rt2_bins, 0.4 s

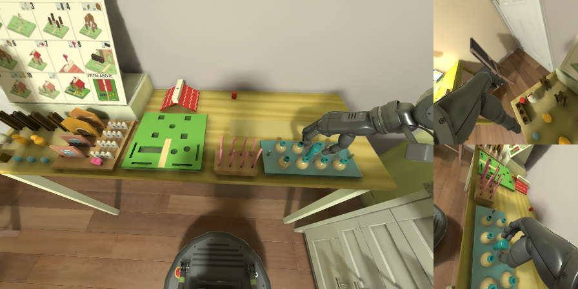R 415 -276 869, 2 -1 -100, 53 85 0, 32, tips 15 23 124, 24 70 125, 6 70 125, -10 41 62, -22 40 56. L 417 722 957, 0 0 -100, -8 -100 0, 96, tips 15 12 123, 21 -106 124, 4 -106 125, -13 -107 122, -28 -104 102. Base. Camera 164 3 1237, 57 2 -82, 2 -100 0

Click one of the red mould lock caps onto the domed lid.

0 147 142 153 128 122 124 164 128 128 128 128 130 128 128 130 128 128 128 130 129 128 129 128 128 128 128 128 128 0 128 128 128 128 128 128 128 128 128 128 128 128 128 128 128 128 128 128
